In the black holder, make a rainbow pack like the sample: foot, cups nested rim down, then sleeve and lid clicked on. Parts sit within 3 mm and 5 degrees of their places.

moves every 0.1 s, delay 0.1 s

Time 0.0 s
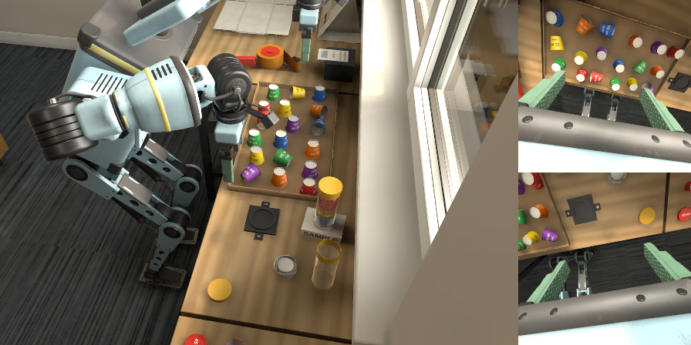C546 R487672424500600499484500401110e414628402 L536669534500600500484500401110e499633599

hold
B500498500
B500494499
B499489499
B498483498
B498477498
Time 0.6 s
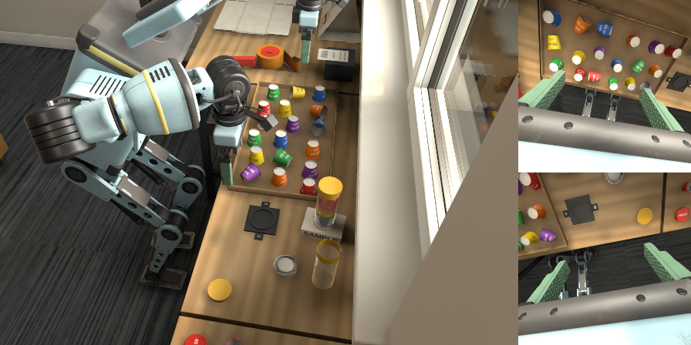C546 R485672420500600499484499401110e413628397 L535669529500600500484500401110e498633595

B498472497
B497469497
B497467496
B497465496
B497464496
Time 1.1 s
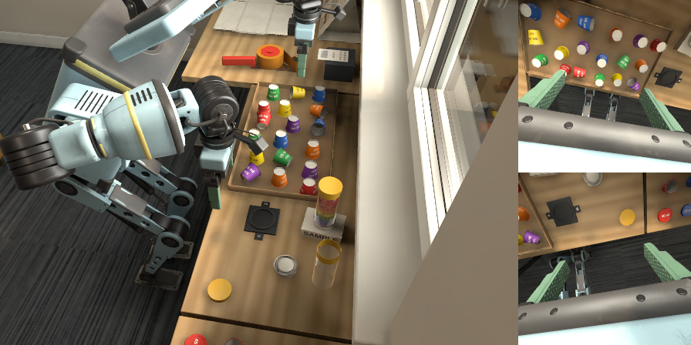C546 R480672404500600499483499402110e408628385 L531669513500600500483500401110e496633581

B497464497
B497465497
B497467497
B497470496
B497474497
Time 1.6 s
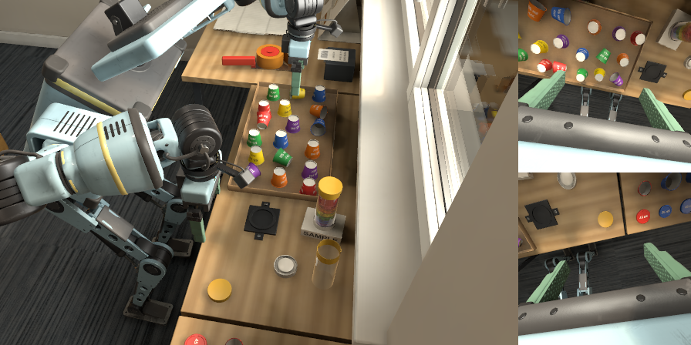C546 R474672383500600500481500402110e400628363 L526669491500600500482500402110e491633558

B498479498
B499484498
B499489499
hold
hold
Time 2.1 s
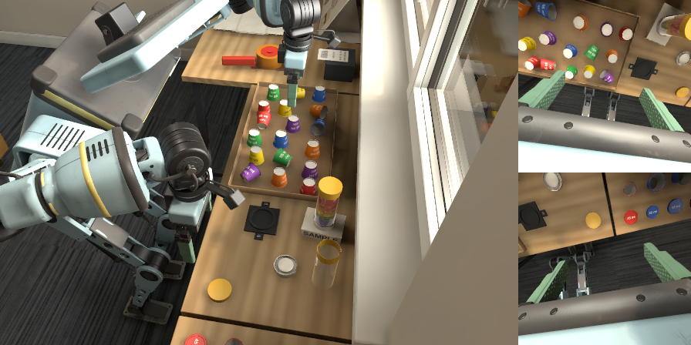C546 R471672375500600500481500402110e398628355 L524669483500600500481500402110e489633550

hold
hold
hold
hold
hold
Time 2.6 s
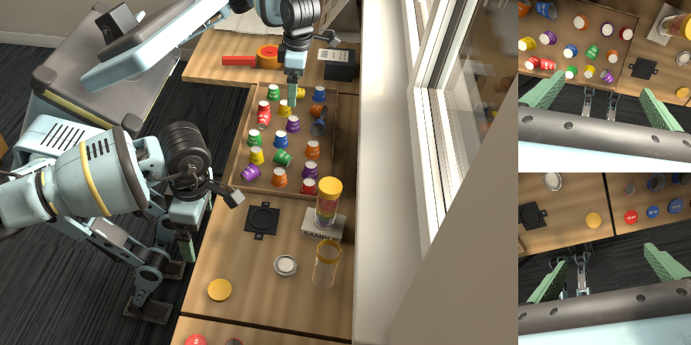C546 R471672376500600499481500402110e398628356 L524669484500600500481500402110e489633550

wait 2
R500500498
R499501496501502499500
R498502494501503498500
R498503491501504498500e491504497
R498503487502505497500e489505497
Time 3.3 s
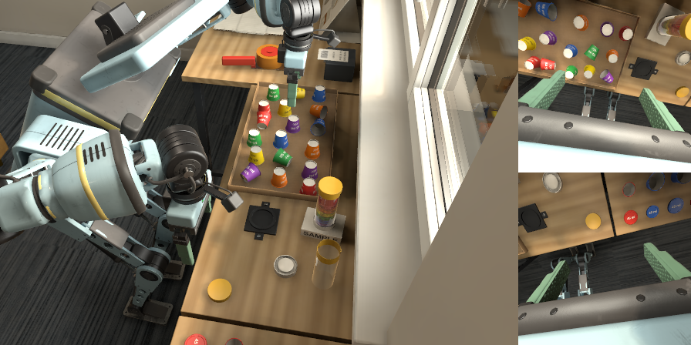C546 R470673374502600500478501402110e395630354 L524669484500600500481500402110e489633550

R497504485503507496500e487509494
R496506483503508496500e486512492
R496508482504508496500e485514492
R497511481505509495500e484517492
R497513481505509494500e484520491
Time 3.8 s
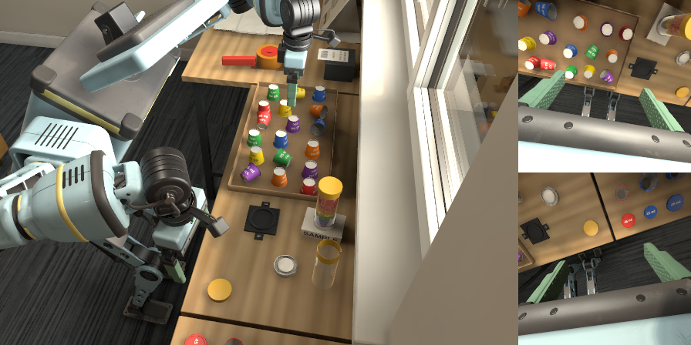C546 R469676365510599506465509407110e388637351 L524669484500600500481500402110e489633550

R497515482506509494500e484522491
R499518483506509495500e486525490
R501520485507509495500e489528490
R503523488508509494500e490530491
R506525492509508494500
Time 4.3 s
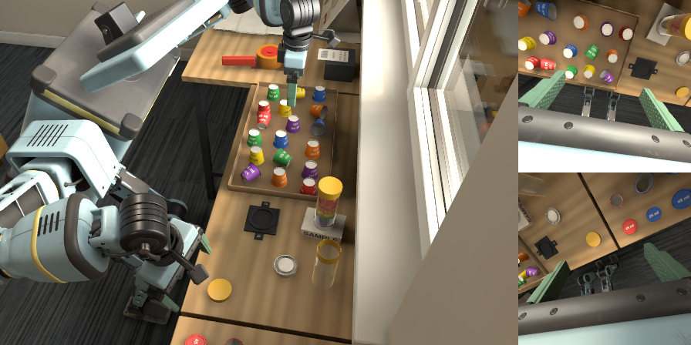C546 R468685356522596516452525416110e380651345 L524669484500600500481500402110e489633550

R510526496509507495500
R514527501509506495500e502533492
R517528507508504495500e508537492
R521528513508502495500e512536493
R523527517508501496500e516531494
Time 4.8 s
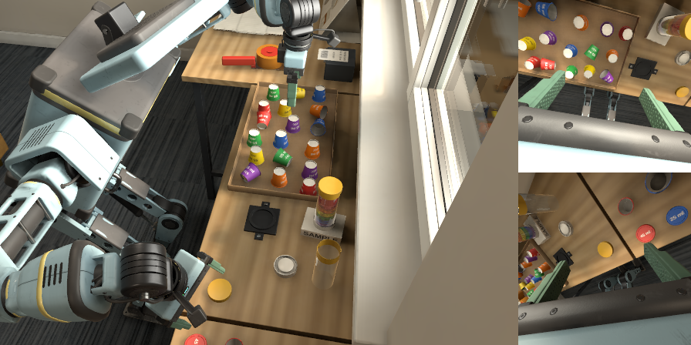C546 R475700357534590528447543427110e382669341 L524669484500600500481500402110e489633550

R524525522507499498500e521530496
R523525524506497500500e526527497
R521524526504495502500e528522499
R519523527502493504500e532518501
R516522527499492505500e532514502
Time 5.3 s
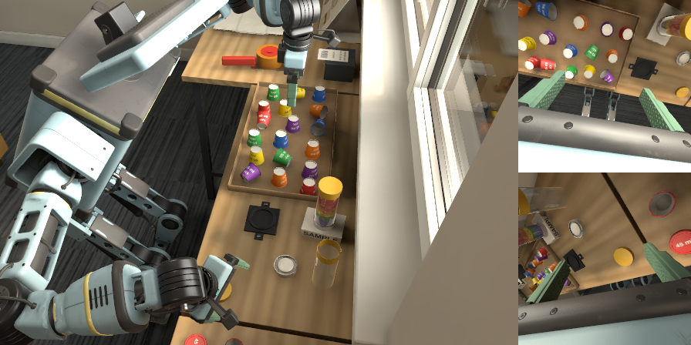C546 R487712368533586539451551430110e393681340 L524669484500600500481500402110e489633550

R515520528498491505500e535510504
R515517528496490505500e535507505
R514514526495490505500e537501507
R513512524493490505500e533498507
R512509522492491504500e532495508
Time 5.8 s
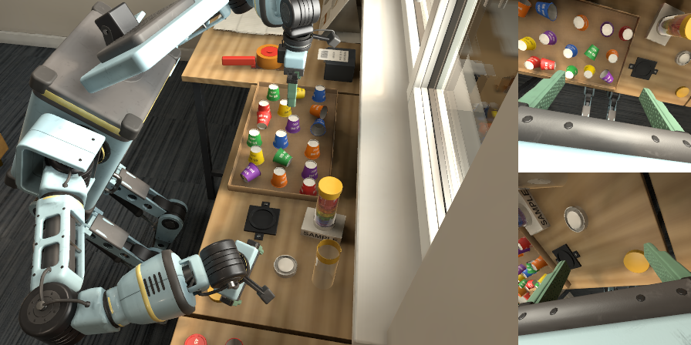C546 R495722383518590539459543419110e412686342 L524669484500600500481500402110e489633550

R511507520491491504500e531492509
R510504516490491504500e528488509
R509503513490492503500e527487510
R508502510490493503500e524487510
R507500507490494502500e520486509
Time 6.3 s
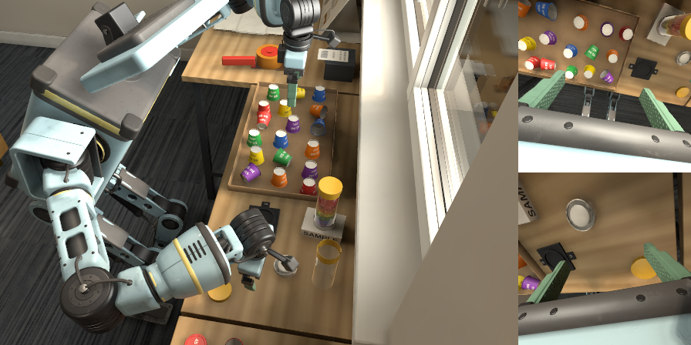C546 R502726393505597523472523407110e430680348 L524669484500600500481500402110e489633550

R507499505490495501500e518486509
R506498503491496501500e516487509
R505497502492497501500e513487508
R504498501493497501500e511490507
R503498500494498501500e509491506
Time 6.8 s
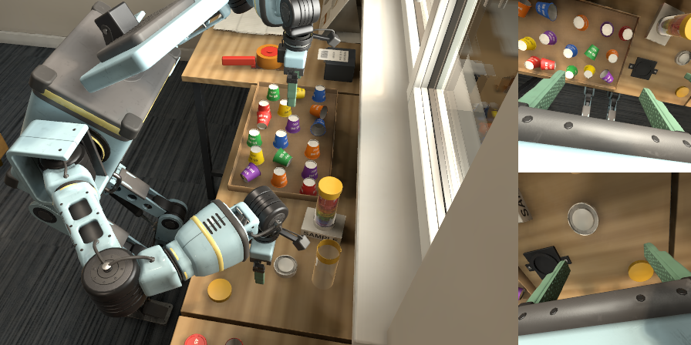C546 R505725395501600506479506402110e438673353 L524669484500600500481500402110e489633550

R502498499495499501500
R502499500497499500500
hold
hold
hold
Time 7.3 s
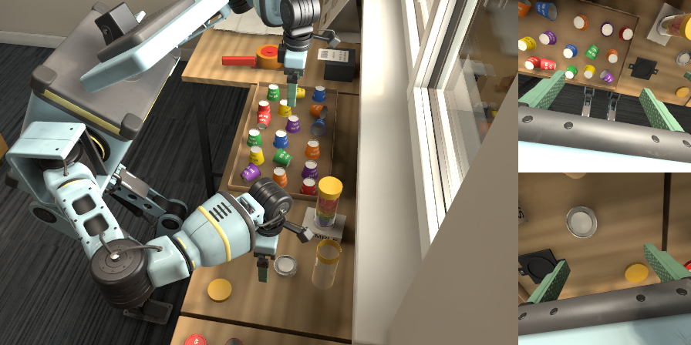C546 R506724395500600500481500402110e440671354 L524669484500600500481500402110e489633550

R505505503500500500468 L500496502
R511512506 L501494505
R519521511 L502502513500498500500
R524527513e524508518 L503515522500497500500
R522525512 L505533533500496500500
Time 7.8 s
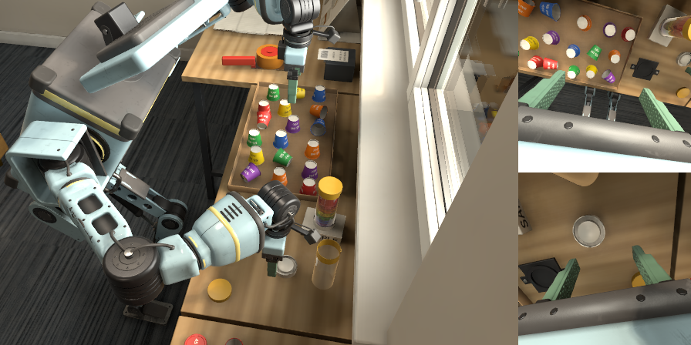C546 R513732399500600500481500402078e447674359 L525671489500600500483500401110e489634555

R515517508 L506546539500496500460
R507508504 L505552541500496501460e501523543
L505552541500495500460e498523541
R500500500 L505552541500495500460e496524539
L505552541500495500473e495526536
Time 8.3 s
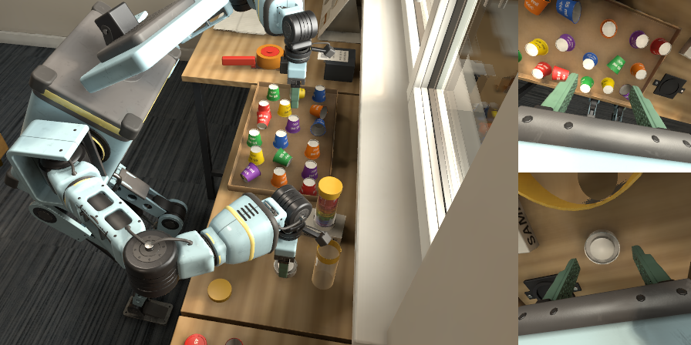C546 R517737401500600500481500402078e451676362 L528697510500600500492500400062e490646578

L506552541500495500500e494526533
L506552541500496500500e492525531
L505549539500496500500
L504546536500496500500
L504535527500497500500
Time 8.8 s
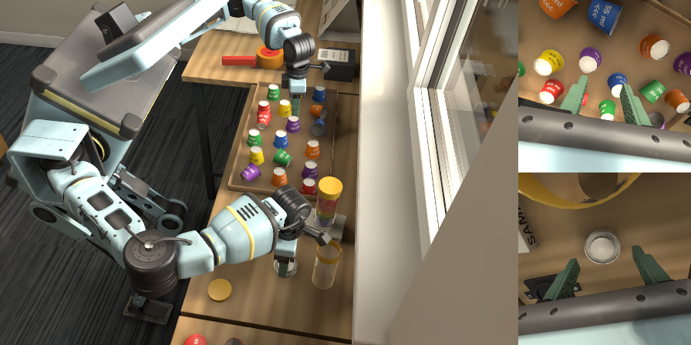C546 R517737401500600500481500402078e451676362 L531724531500600499500499400049e485660594

L503523518501498500500
L502511509
hold
hold
hold
R501505501
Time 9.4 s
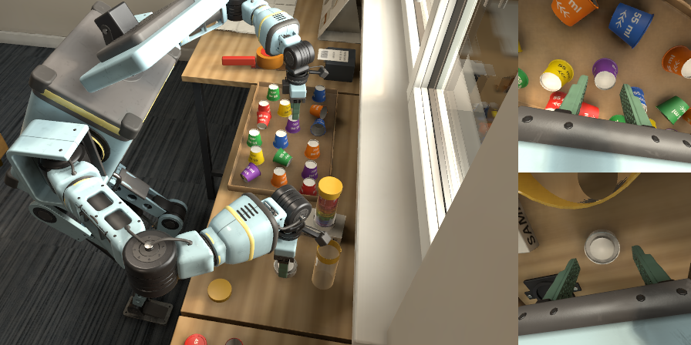C546 R517737401500600500481500402078e451676362 L532731536500600500502500400049e484663596

R501511502
R501517502
R501519501
R501516501
R501510500
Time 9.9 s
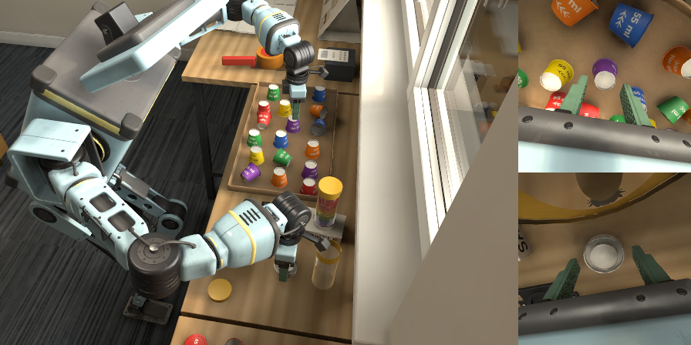C546 R518745402500600500481500402078e452680363 L532730536500600500502500400049e484663596

hold
R500501500
R500500500499499500475
hold
R500500500500500500500
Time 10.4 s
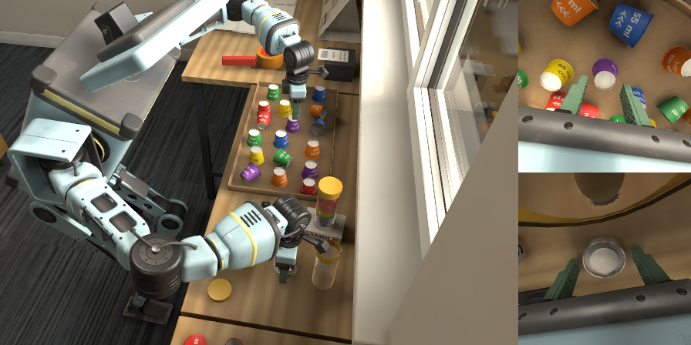C546 R518746402500600499482499402070e452680363 L532730536500600500502500400049e484663596

hold
hold
hold
R500500500500500500494
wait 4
R499493501
R498485504
R494480515
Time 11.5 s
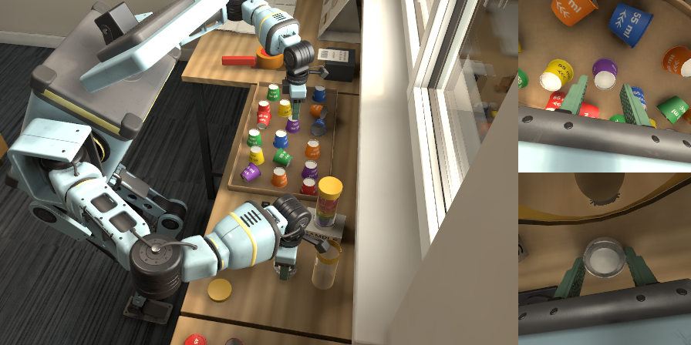C546 R518744402500600500482500402059e452679363 L532730536500600500502500400049e484663596

R489482529e506489505
R483490545e510491510 Le499498500
R479497556500500501500e514497515
R477502559e517501519
R478504555e518502521
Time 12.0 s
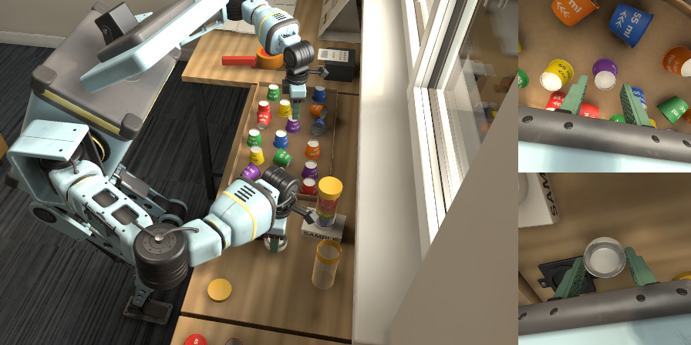C546 R510738423500600499482499402059e457676369 L532730536500600500502500400049e484662596

R483503542
R489501528
R494501514
hold
hold
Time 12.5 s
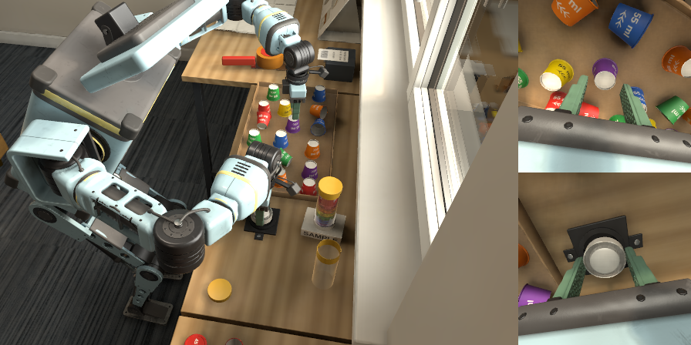C546 R503739440500600499481499402059e462677375 L532730536500600500502500400049e484663596

hold
hold
R501501500
R501503500
R502505501
R502507501
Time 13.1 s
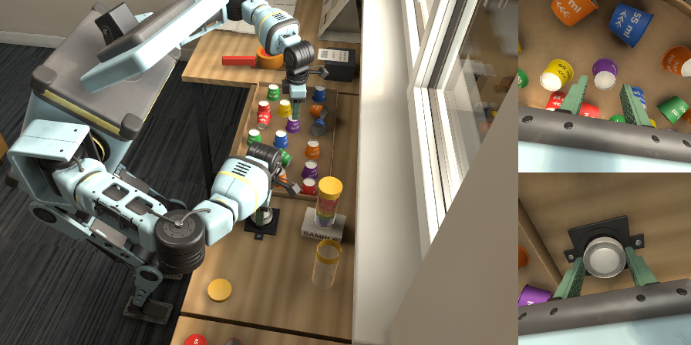C546 R504741440500600500481500402059e462678375 L532730536500600500502500400049e484663596

R501507500
R500507500
R500505500
R500505500
L500500500
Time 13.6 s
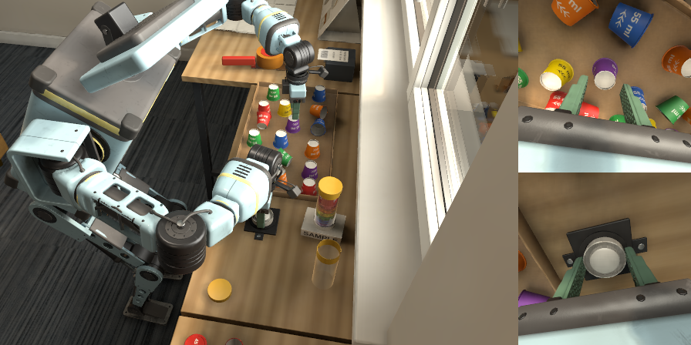C546 R504743440500600499481499402059e463679376 L531730536500600500502500400049e484663596

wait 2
R500502500
R500499500
R500496500
R500494500
R500497501
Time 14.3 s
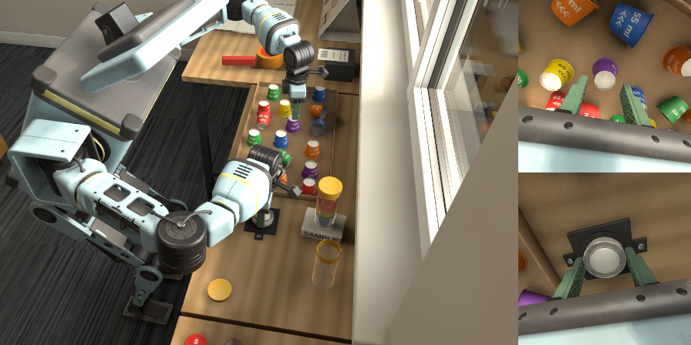C546 R504742440500600500481500402059e462678375 L532730536500600500502500400049e484663596

R500501501
R500505501
R499506500
R499505500
R500504500
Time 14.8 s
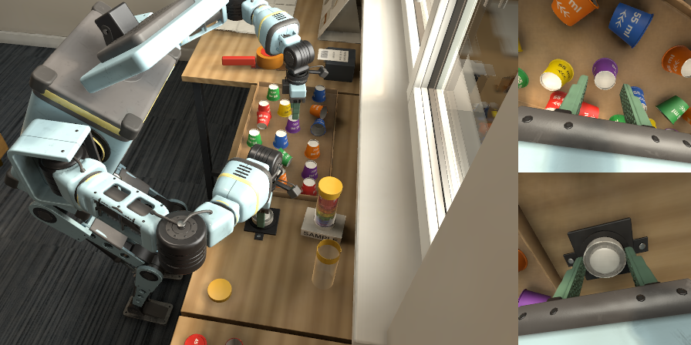C546 R504743440500600500482500402059e463680376 L532730536500600500502500400049e484663596

hold
hold
hold
R500500500500500500520
hold
hold
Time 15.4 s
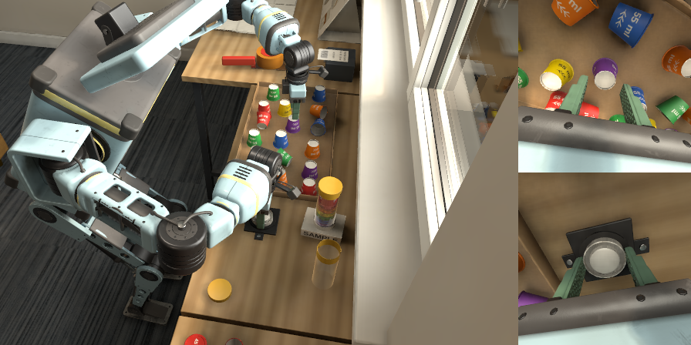C546 R504744440500600500482500402062e463680376 L532730536500600500502500400049e484663596

hold
hold
hold
R500496500
R500489500
R503481496e499487498
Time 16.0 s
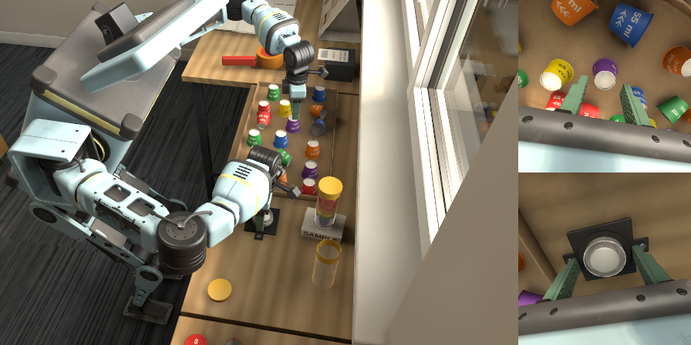C546 R504742440500600500482500402079e462679375 L532730536500600500502500400049e484663596

R506473489e497483496
R512470478e493484491
R519472467e491487489
R524476459e489490487
R526477455e490489489
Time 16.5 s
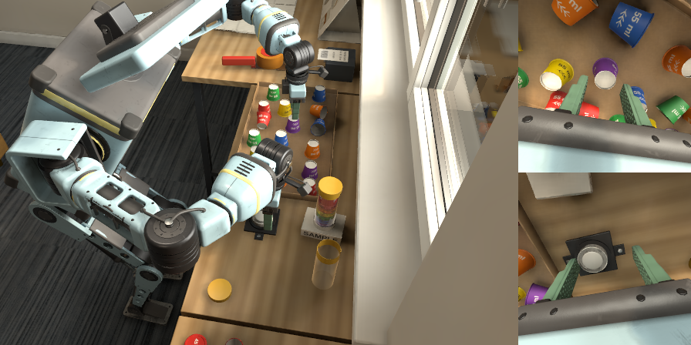C546 R512727427500600500481500402079e459671371 L532730536500600500502500400049e484662596

R526479454
R527478453500500499500
R527478453
R526478453
R526478455
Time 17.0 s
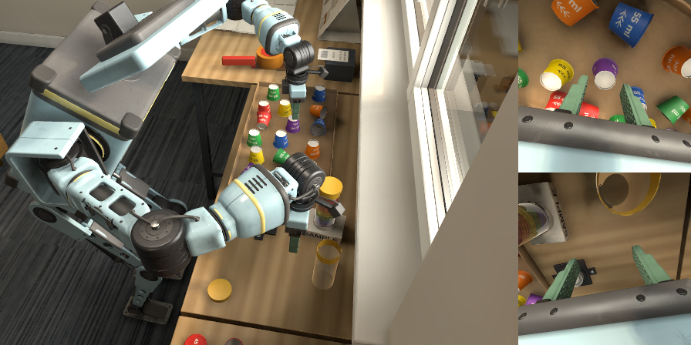C546 R526716401500600500481500402079e456667368 L531730536500600500502500400049e484662596

R525479457
R521483464
R515488474
R509493486
R504497494
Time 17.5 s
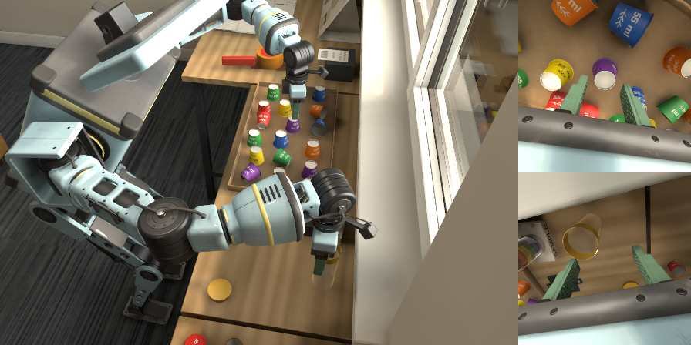C546 R535707385500600501482500402079e460665373 L532730536500600500502500400049e484662596

hold
hold
hold
L500505500
L499510499
L499516499
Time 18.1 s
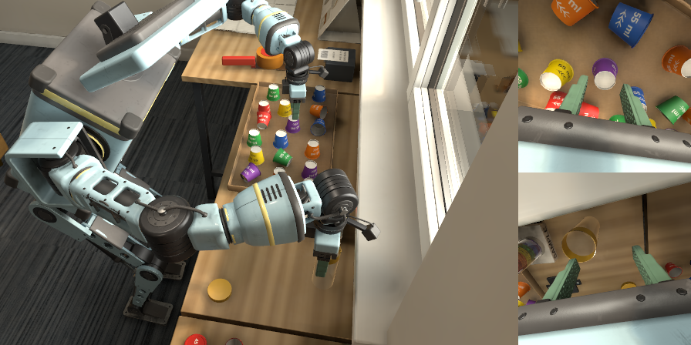C546 R535707385500600500481500402079e460664373 L532731536500600500502500400049e484663596

L499520499
L499518500
L499512500
L499506500
hold
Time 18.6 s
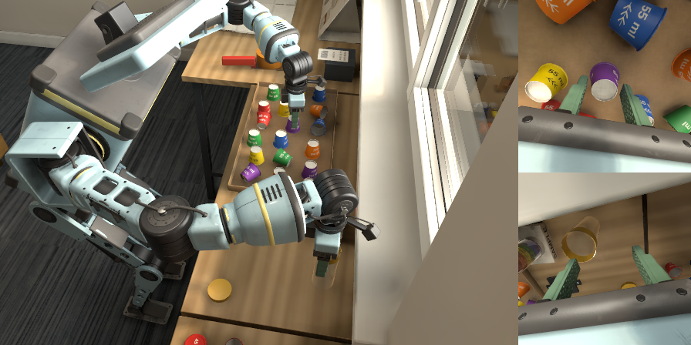C546 R535707385500600500481500402079e460664373 L531739536500600500502500400049e485666596

hold
L500500500500499500493
hold
hold
hold
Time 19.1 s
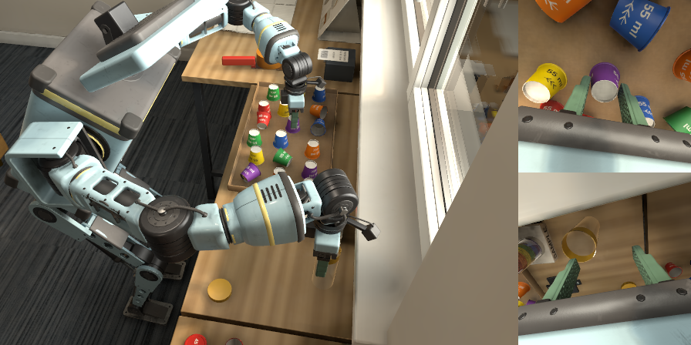C546 R535707385500600500481500402079e460664373 L531740536500600500502500400042e485667596

hold
hold
L500500500500501500497
L500500500500501500497
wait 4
L500492500
L500483499
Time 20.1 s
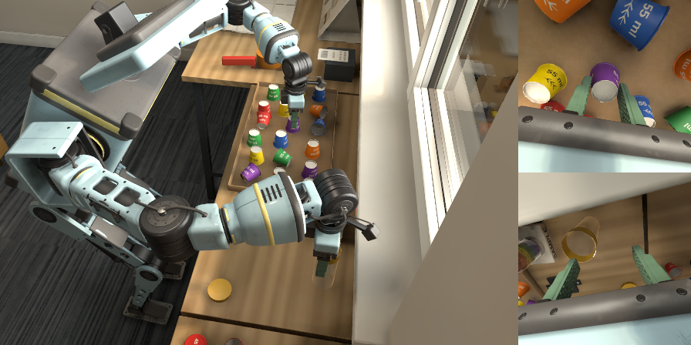C546 R535707385500600500481500402079e460664373 L531739536500600500502500400039e485666596

L500472497e497487501
L498467493e499484497
Re499497500 L494470480500503500500e504486490
L491480466500506500500e510488481
L488490453500508500500e516491471
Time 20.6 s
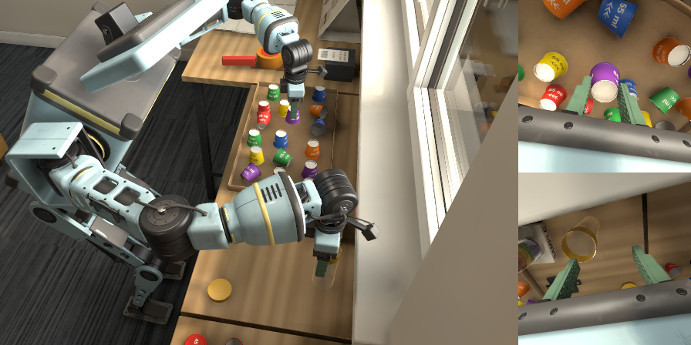C546 R535707385500600500481500402079e460664373 L529725528501600500497500400039e486659592

L485498444500508501500e519493463
L483502440500509501500e520496457
L484501440500509500500e518497455
L484501441499509500500e515498455
L484501441499509500500e513499451
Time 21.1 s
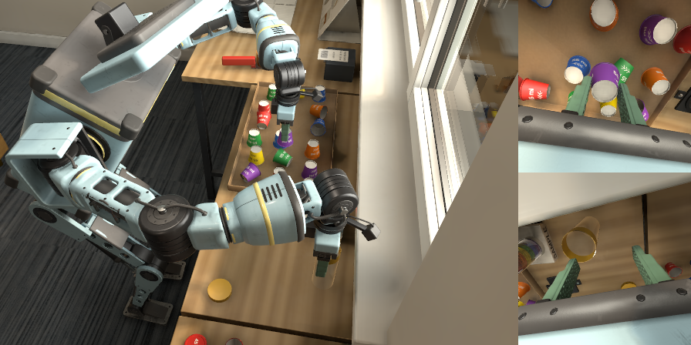C546 R535707385500600500481500402079e460664373 L520724497500600500481500402039e496657569

L484502440499509500500e510500449
L484501440500510500500e507502447
L483502441500510500500e503502447
L484501441499509499500
L484502440499509500500
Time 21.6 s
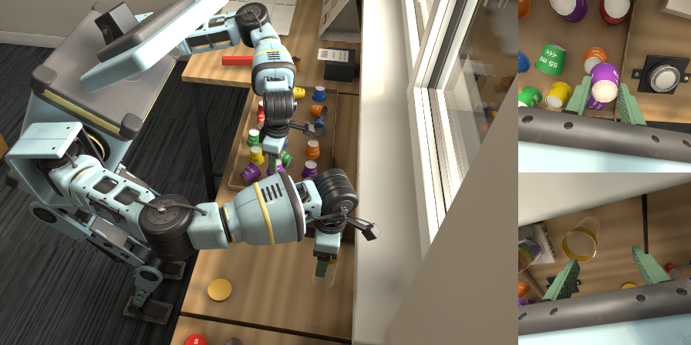C546 R535707385500600500481500402079e460664373 L511725465500600500464500407039e499658540

L484502442500509500500
L485506449500508500500e489506450
L488509458499507499500
L493511474499504499500
L497512488500502500500
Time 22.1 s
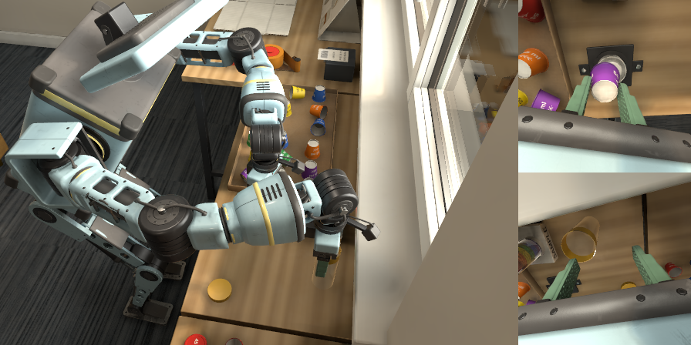C546 R535707384500600500481500402079e460664373 L504728441500600500452500412039e495661519

L500507496
hold
L500500500
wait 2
L500502500
L499504501
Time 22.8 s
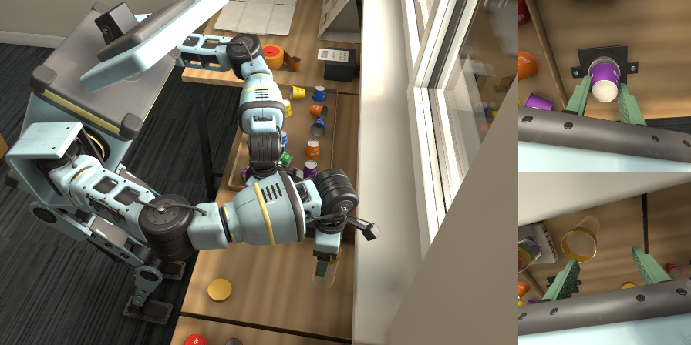C546 R535707385500600500481500402079e460664373 L504731439500600500452500412039e494664515

L498507501
L498510501
L499512501
L499511501
L500508500
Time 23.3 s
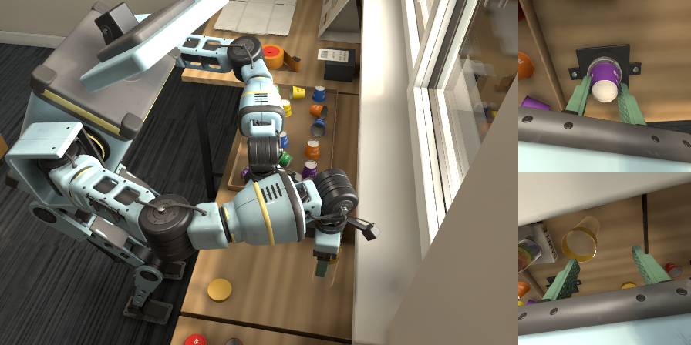C546 R535707385500600500481500402079e460664373 L503735440500600500452500412039e494666515

L500505500500500500517
L500503500
hold
hold
hold
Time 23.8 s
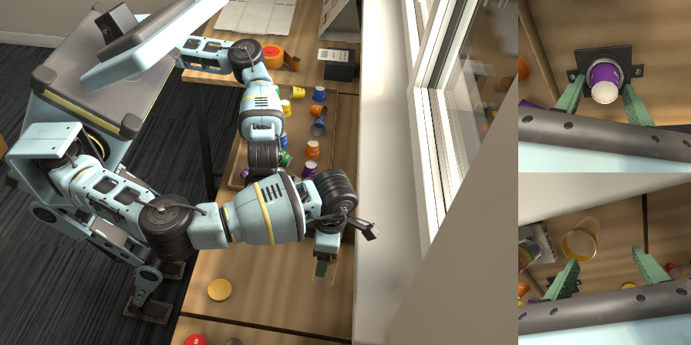C546 R535707385500600500481500402079e460664373 L503738440500600500452500412056e494668515

hold
L500492500
L501483500
L502472503500498500500
L505467507500496500500e500480508
L515473517500490500500e502480517
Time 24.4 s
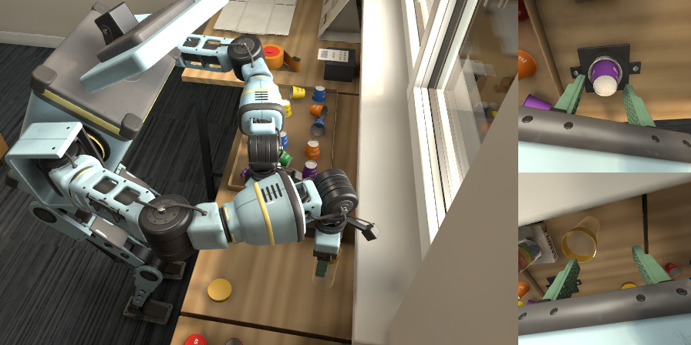C546 R535707385500600500481500402079e460663373 L503729441500600500453500412056e494662517

L526486528500483500493
L534500539500477501500
L540505545500473500500
L542511548500472500500e508502536
L542511547500472500500
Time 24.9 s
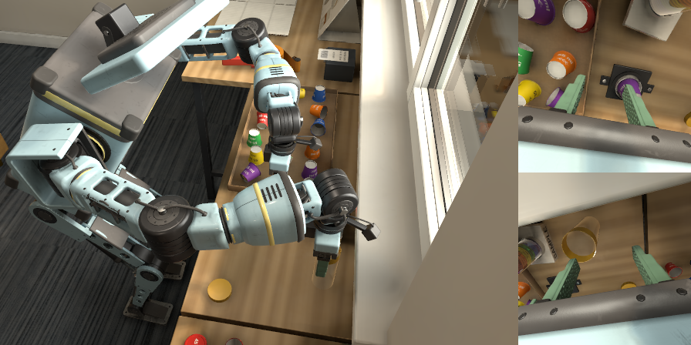C546 R535707385500600500481500402079e460664373 L518725456500600500484500401056e498660531

L540510545500472500500
L537511542501474500500
L529507532501481500500
L519505521500488500500
L509502510500494499500
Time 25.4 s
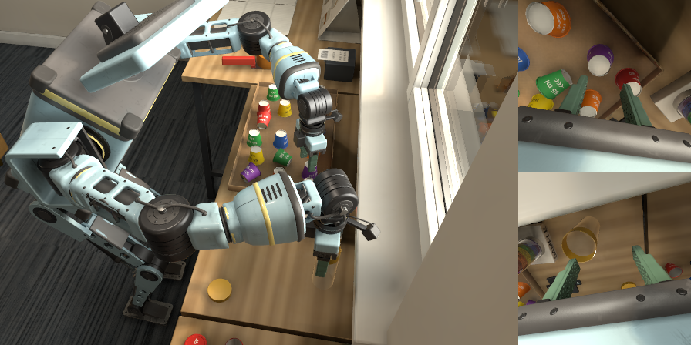C546 R535707385500600500481500402079e460664373 L539730480499600500533500406049e500664546

hold
hold
hold
hold
L500504500
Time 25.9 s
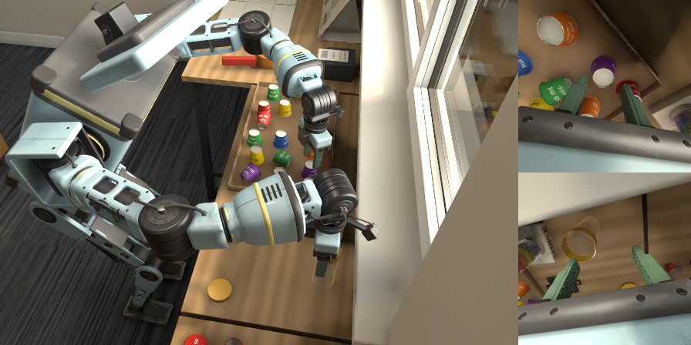C546 R535707385500600500481500402079e460664373 L540730481500600500536500407049e500664547

L500510500
L500517501e501506499
L500521501e501507498
L500518501
L500513501
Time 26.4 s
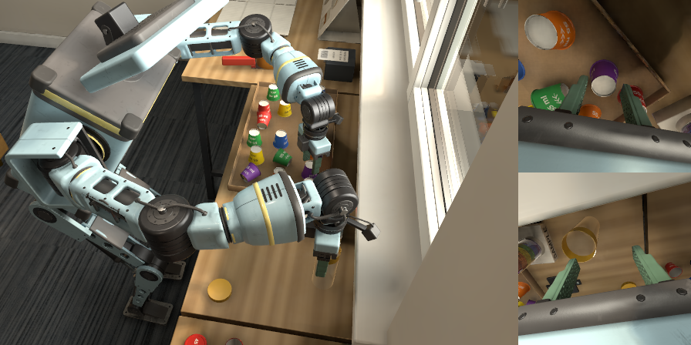C546 R535707385500600500481500402079e460663373 L540738482500600500536500407049e501667546

hold
L500502500
hold
L500500500500500500493
hold
hold
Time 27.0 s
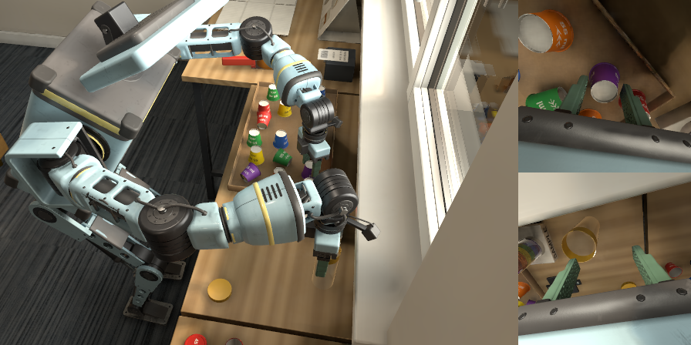C546 R535707385500600500481500402079e460664373 L540740482500600500536500407042e501668546

hold
hold
hold
hold
L500500500500500500497
L500500500500500500497
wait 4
L500493500
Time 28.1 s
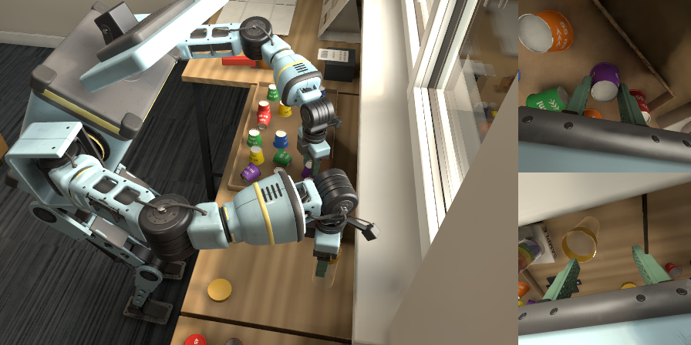C546 R535707385500600500481500402079e460664373 L540740482500600500536500407040e501668546

L500484499
L499472498
L496466496500501500500
L488467486500503500500e496479494
L479475476500506500500
